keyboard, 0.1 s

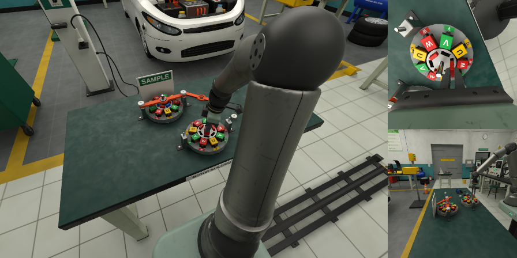R 61 555 487, -17 98 2, -11 0 -99, 9. Camera 671, 0 76 66, 100 0 0

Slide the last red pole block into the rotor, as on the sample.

> f1 x9
